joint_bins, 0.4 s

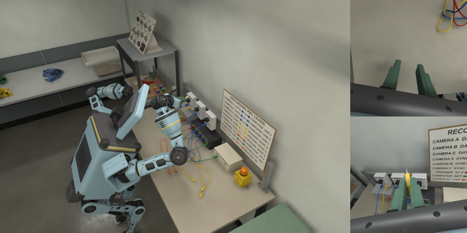R joints 138 23 -40 103 56 -102 44, 544 -107 494, 87 30 -38, 32 -95 0, 9. L joints 79 98 -26 136 99 -82 28, 383 380 146, 33 -9 -94, -26 -97 0, 31. Torso joints 304. Base. Camera 17 -1162 1310, 31 71 -63, 90 -43 -4

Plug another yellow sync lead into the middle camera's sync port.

123 118 91 136 126 127 164 0 128 128 128 128 128 128 128 71 128 128 128 128
